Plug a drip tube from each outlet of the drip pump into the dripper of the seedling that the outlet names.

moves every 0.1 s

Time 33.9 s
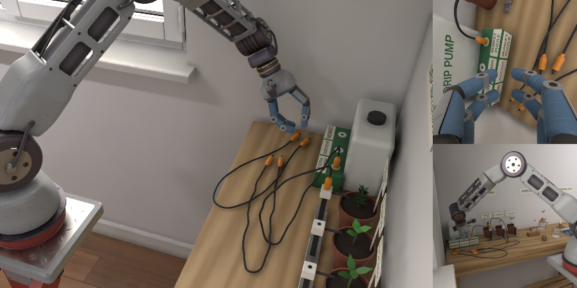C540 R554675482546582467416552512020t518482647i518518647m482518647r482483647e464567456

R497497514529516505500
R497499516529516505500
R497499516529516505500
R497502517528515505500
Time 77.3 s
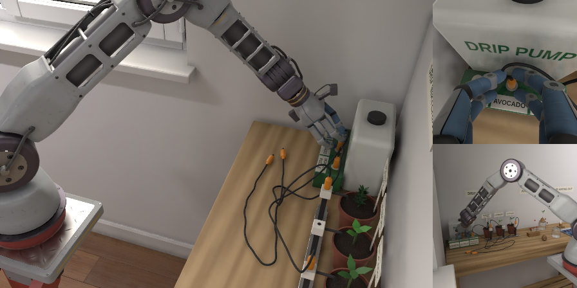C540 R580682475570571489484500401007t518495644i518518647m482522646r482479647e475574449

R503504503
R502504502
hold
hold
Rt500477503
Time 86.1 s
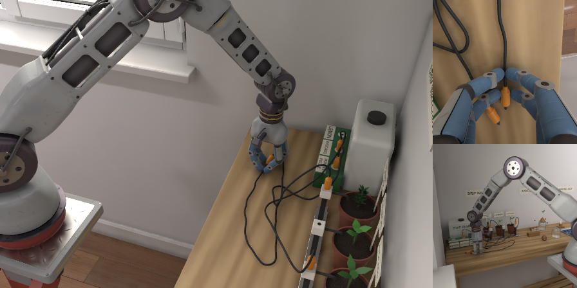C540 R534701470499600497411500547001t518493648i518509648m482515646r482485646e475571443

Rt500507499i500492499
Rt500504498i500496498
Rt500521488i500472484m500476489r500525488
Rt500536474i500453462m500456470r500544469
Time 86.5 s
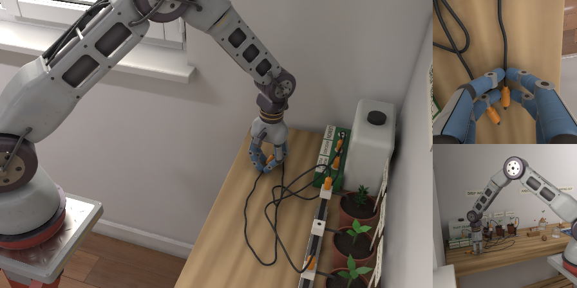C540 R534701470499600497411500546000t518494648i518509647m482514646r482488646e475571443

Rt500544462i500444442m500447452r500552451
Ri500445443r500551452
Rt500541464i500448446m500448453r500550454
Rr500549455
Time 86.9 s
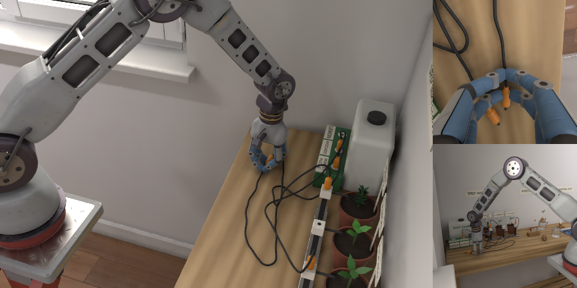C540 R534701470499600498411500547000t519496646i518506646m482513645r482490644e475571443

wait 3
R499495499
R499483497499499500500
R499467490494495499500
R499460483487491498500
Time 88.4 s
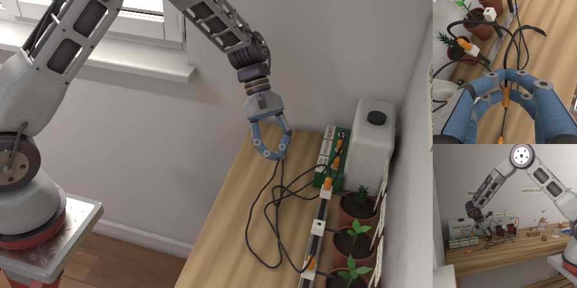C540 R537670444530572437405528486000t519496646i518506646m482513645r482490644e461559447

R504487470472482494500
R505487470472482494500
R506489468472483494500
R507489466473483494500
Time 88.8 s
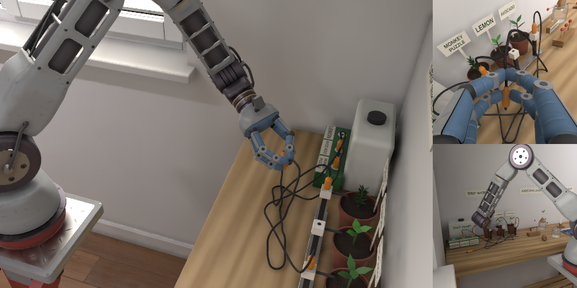C540 R540664430554540426416523452000t519496646i518506646m482513645r482490644e462560448

R509490463473483495500
R511490460474483495500
R514494456476484495500
R516496453480487496500
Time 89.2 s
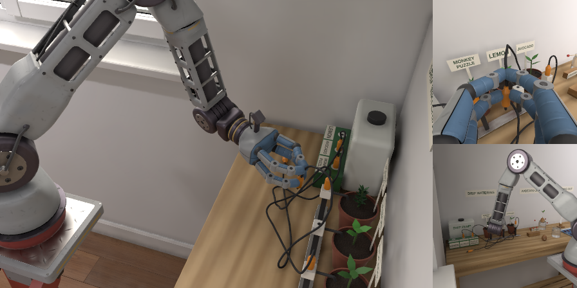C540 R545659414573509432432506427000t519496646i518506646m482513645r482490644e470565442

R518502456488492498500
R517506464
R513509477
R508509488
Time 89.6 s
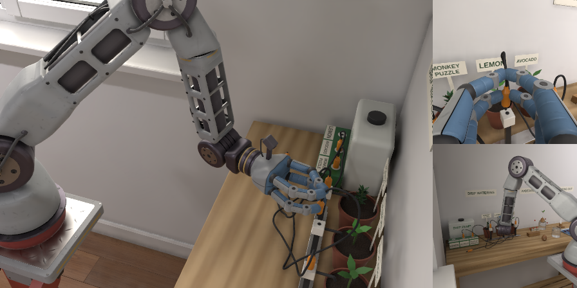C540 R552660400578501437437500422000t519496646i518506646m482513645r482490644e478569431

R503507496
hold
hold
hold
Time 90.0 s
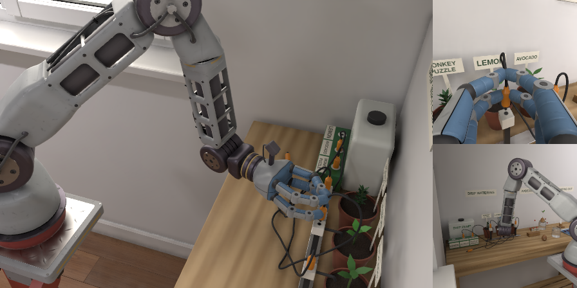C540 R553662398578500437437500422000t519496646i518506646m482513645r482490644e480571430

hold
hold
R501499501
hold
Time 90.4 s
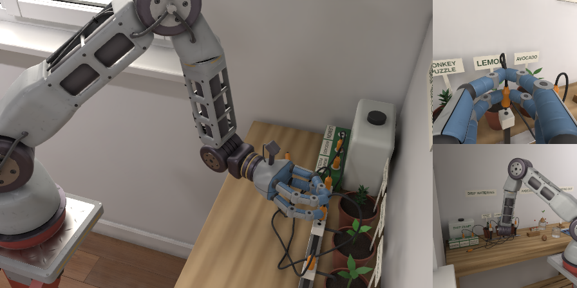C540 R553662398578501437437500422000t519496646i518506646m482513645r482490644e480571430

hold
hold
R500503499498500500500
R499506499497500501500
R500508500
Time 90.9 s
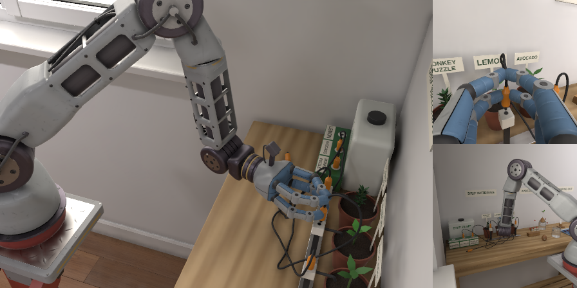C540 R553663398578499437437498422000t519496646i518506646m482513645r482490644e481572430

R500508500
R500508500
R500506500
R500505500
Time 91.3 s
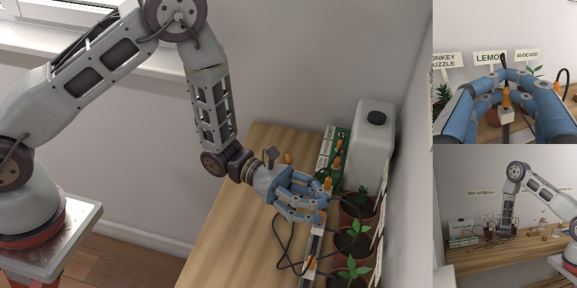C540 R553666398578499437437497422000t519496646i518506646m482513645r482490644e482574431

hold
hold
hold
R500506500
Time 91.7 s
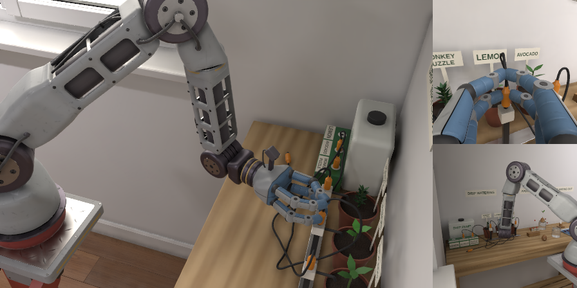C540 R553666398578499437437497422000t519496646i518506646m482513645r482490644e483575431

R500509500
R499512500
R499513500
R500513500
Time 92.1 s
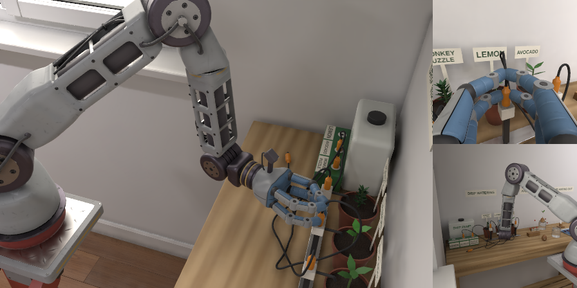C540 R553668398578498437437497422000t519496646i518506646m482513645r482490644e484577432

R500512500
hold
hold
R500507499
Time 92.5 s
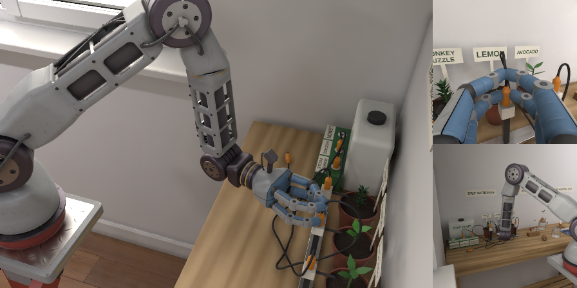C540 R553668399578498437437497422000t519496646i518506646m482513645r482491644e484577432

R500503499
R500501499
R501499499
R501498499
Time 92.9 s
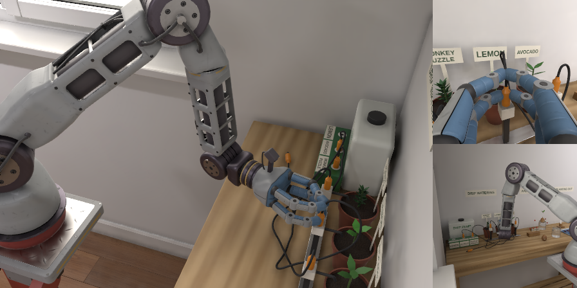C540 R553668399578500437437497422000t519496646i518506646m482513645r482491644e483576432

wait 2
R500500499t500538469i500451453m500451459r500546461
Rt500520486i500469479m500468481r500529483
Rt500495498i500500497m500494498r500503499
Rt500486500i500512500m500505501r500492502
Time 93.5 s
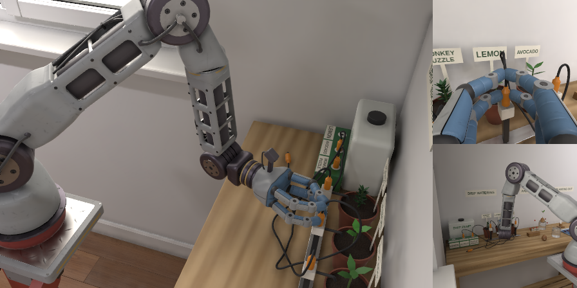C540 R553668398578500437437497422000t519495646i518505646m482513645r482490644e483576432

Rt500486501i500515501m500506501r500491502
Rm500506501r500492502
Rt500497500i500505501m500503501r500496501
Rm500501500r500499500
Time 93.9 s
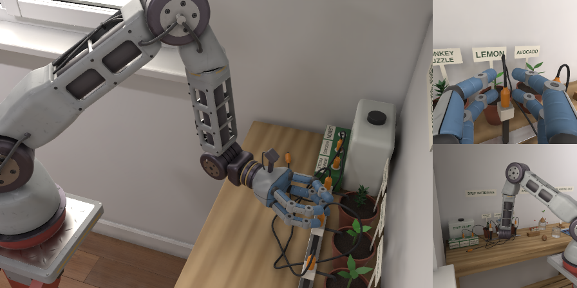C540 R553668398578500437437497422022t519481646i518519646m482519646r482481647e483576431

R499501502t500502500m500499500r500502500
R494500506t500503499i500496499m500495498r500505498
R486499513t500509497i500487495m500486495r500514495
R475496525502501501500t500501500i500498500m500498500r500503500
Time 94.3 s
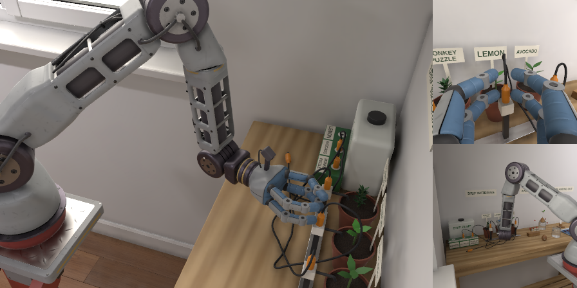C540 R550667401578500437437497422013t519485645i518514645m482514645r482486645e482575434

R468495537505502502500t500497502i500503502m500504502r500496502
R468493544514504503500t500495502
R472493545523507505500
R478493544529508507500
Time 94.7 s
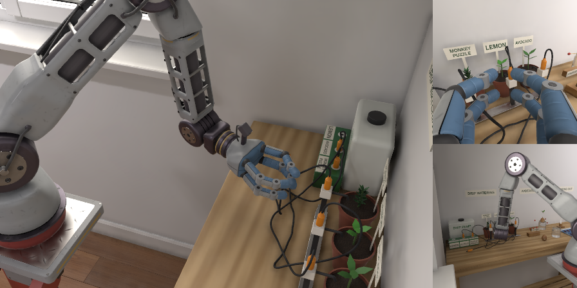C540 R537665417574515434433508426018t519483647i518517647m482517646r482483647e468565446

R484494542531508508500
R489494540532509508500
R493495538532509509500
R497496537532509509500
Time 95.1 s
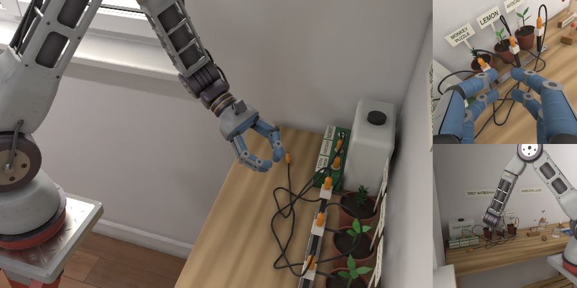C540 R531664434562552441422529444019t519482646i518517647m482517647r482483647e452551443

R500497536532509508500
R502499536532508508500
R505500536532508508500
R508502536532509508500
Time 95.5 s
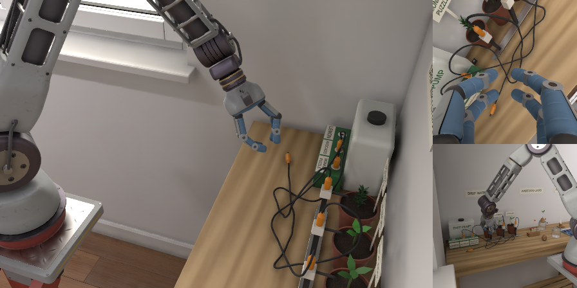C540 R530664448549578462414538468019t519482646i518517647m482517647r482483647e446545437

R510506536531509508500
R513510535530508507500
R516515534528507507500
R517520530524506506500
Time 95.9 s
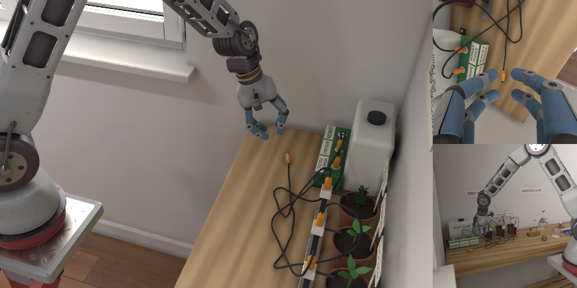C540 R535668467536593499407536499019t519482646i518517647m482517647r482483647e451547435

R517525525519505505500
R513524517511503503500
R509520510
R503511505
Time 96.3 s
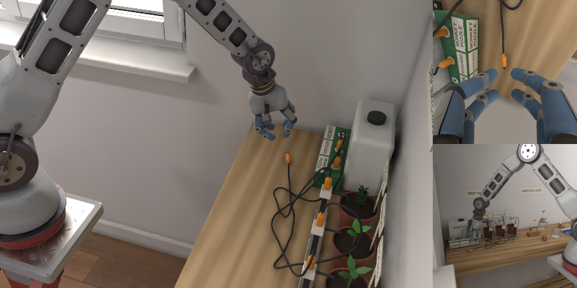C540 R541677476532594514405530509019t519482646i518517647m482517647r482483647e459554437

R501505502
hold
hold
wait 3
R499501499
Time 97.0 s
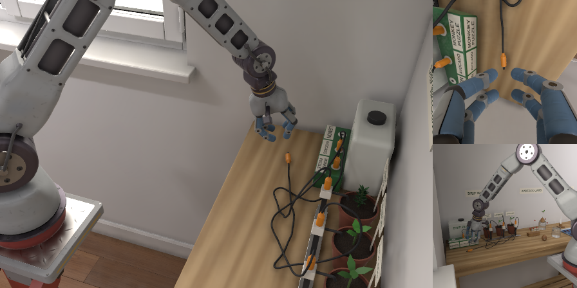C540 R541678477531594514405530509019t519482646i518517647m482517647r482483647e460554438

hold
hold
hold
R504505498499500503500
R508512495497500507500
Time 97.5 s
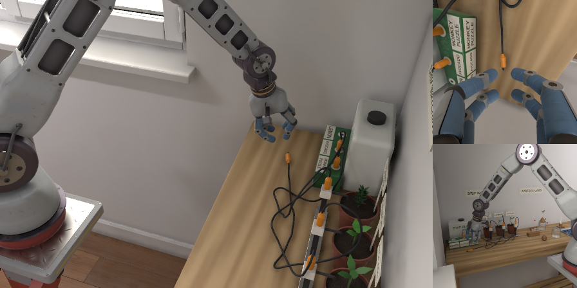C540 R541679476530594513405529509019t519482646i518517647m482517647r482483647e461555438

R514521492494501513500
R517526491491501518500
R517530491491501519500
R514530492492501516500
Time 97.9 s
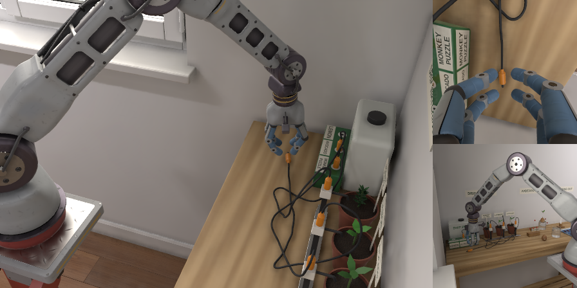C540 R547689472508600502401508508019t519482646i518517647m482517647r482483647e474569441

R509528494495500509500
R504525497498500503500
R501516499
R501510500
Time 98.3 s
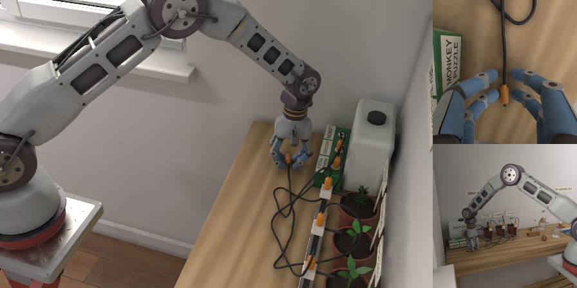C540 R549700471499600497400500508019t519482646i518517647m482517647r482483647e481579443

hold
R500501500
hold
hold
R500502500t500503500i500496500m500497500r500504500
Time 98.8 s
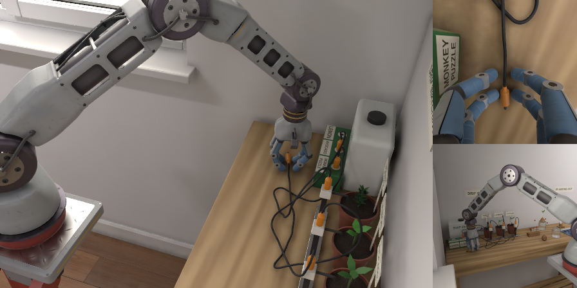C540 R549701471500600498400500508019t519482646i518517647m482517647r482483647e482579443

R500505500500499500500t500505500i500495500m500495500r500505500
R501506500i500494500m500495500r500505500
R500507500t500505500i500494500m500495500r500505500
R500508500t500505500i500494500m500495500r500505500
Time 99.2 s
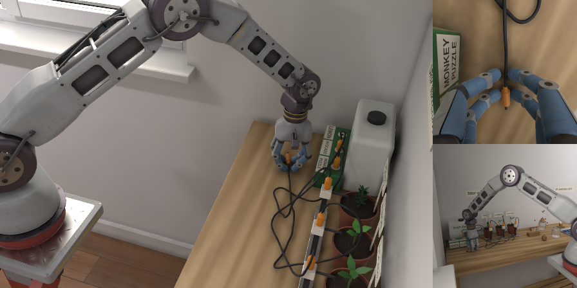C540 R550701471500600498400500507008t519488646i518511647m482515646r482486647e482579443

Rt500505500i500494500m500500501r500501500
R499508500t500505500i500494500m500501500r500500499
Rt500505500i500494500
Rt500502499i500498499m500499500r500501500
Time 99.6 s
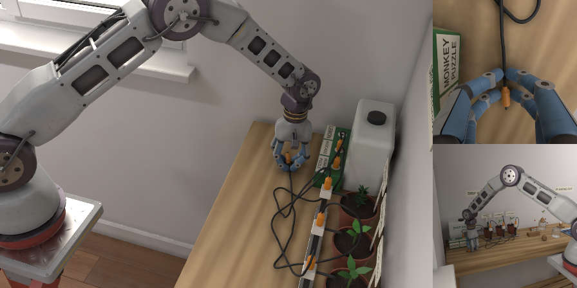C540 R550701471500600498400500508002t519491647i518509648m482515647r482486646e482579443

Rt500518490i500474485m500475488r500525488
Rt500533477i500455464m500455469r500545469
Rt500542465i500446444m500446450r500553449
Rt500541466i500446445m500447451r500552450
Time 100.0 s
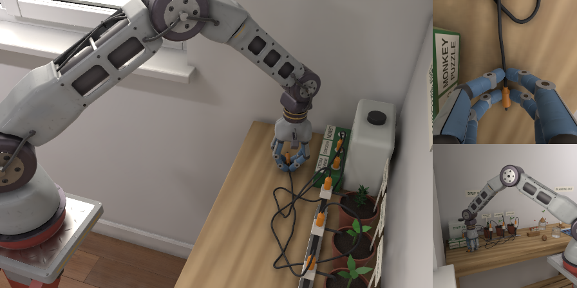C540 R550701471500600497400500508000t519493646i518508646m482513645r482489645e482580443

Ri500446446r500551451
Rt499536470i500450449m500448453r500551452
hold
hold
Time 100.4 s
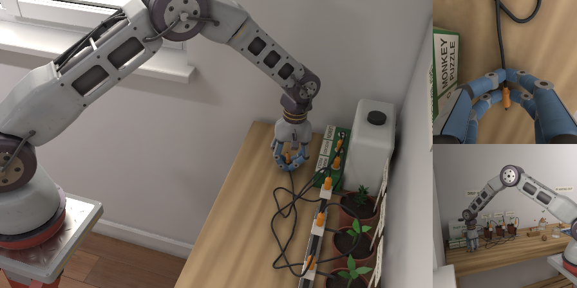C540 R550701471500600498400500507000t519497644i518505645m482512645r482490645e482580443

hold
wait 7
R500494501
R499483502498498499500
R501472505492493494500
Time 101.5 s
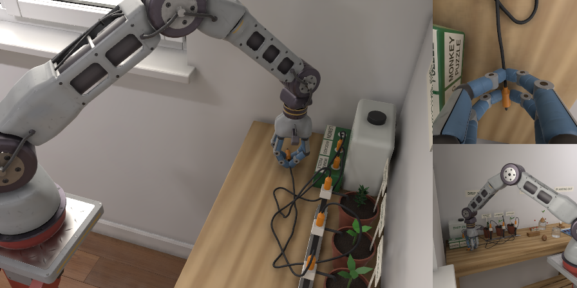C540 R550697471501600496400502505000t519497644i518505645m482512645r482489645e481578443

R502469508485487489500
R504471512480483485500
R507475512478481483500
R509479513478481482500
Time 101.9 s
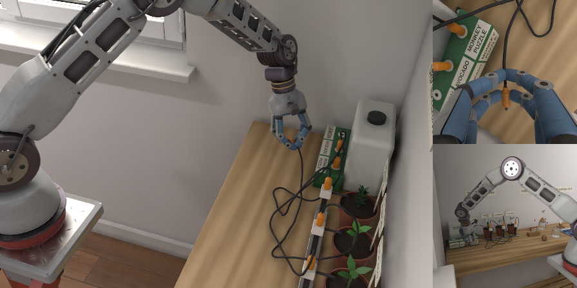C540 R553685475527592472405521477000t519497644i518505645m482512645r482489645e472572451

R510482512477481482500
R511486511477480482500
R512488511477480482500
R513489510477481482500
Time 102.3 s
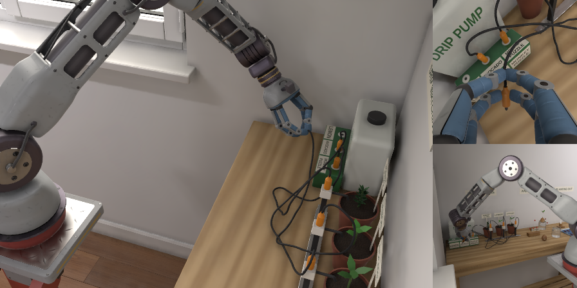C540 R558678479559569458423531444000t519497644i518505645m482512645r482489645e466572460

R514490510477481482500
R516491510477480482500
R518492509477480482500
R520494509477480482500
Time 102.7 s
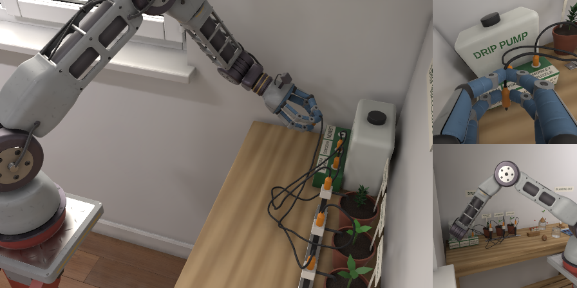C540 R566673483585537461451524416000t519497644i518505645m482512645r482489645e466578466

R522495508477480482500
R526496508478481482500
R529498508479482483500i500449448
R532503507485486488500
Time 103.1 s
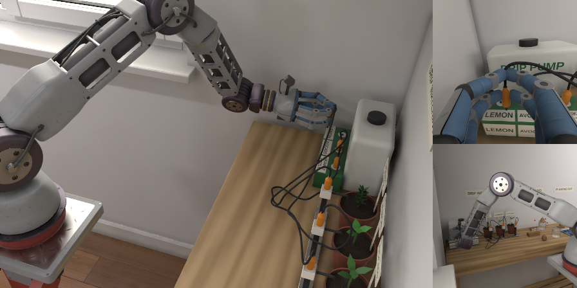C540 R578671487598505479479504402000t519497644i518505645m482512645r482489645e473589467

R532508504491492493500
R524510502
R513511501
R505506500500499500500
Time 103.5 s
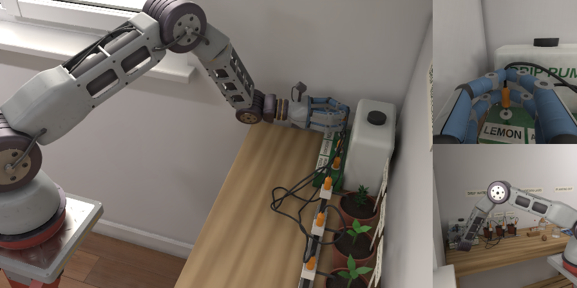C540 R586675489599500483483500401000t519497644i518505645m482512645r482489645e479598466

hold
hold
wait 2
R500501500
R501504500501500499500
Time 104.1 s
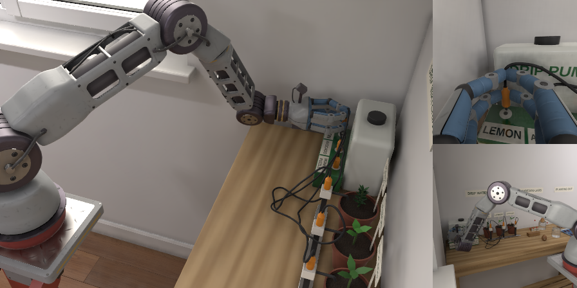C540 R587676488599500484484500401000t519497644i518505645m482512645r482489645e480599466

R501507501
R501508501
R500507500
R500507500
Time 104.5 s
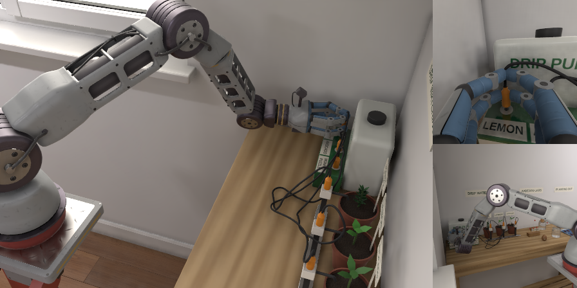C540 R587679489599500484484501401000t519497644i518505645m482512645r482489645e481601466

R500507500
hold
hold
hold
R500508500
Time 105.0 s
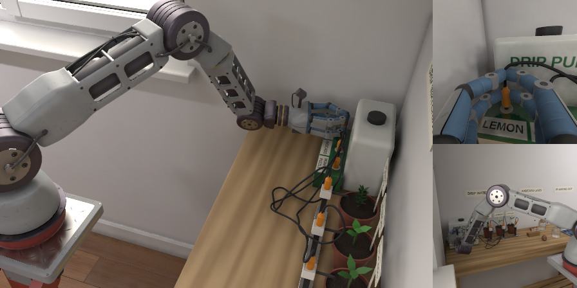C540 R587679489599499484484501401000t519497644i518505645m482512645r482490645e481602466

R499511500
R499513500
R499514500
R499515500
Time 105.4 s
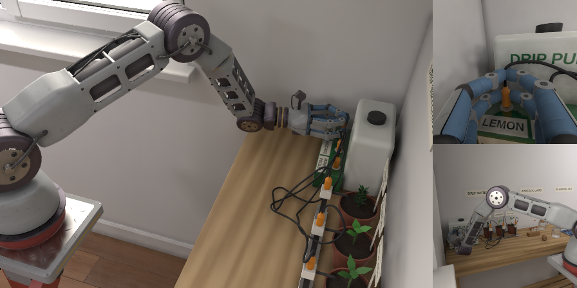C540 R587680489599498484484502401000t519497644i518505645m482512645r482490645e481604467

R498516499
R498516499
hold
hold
R499517500
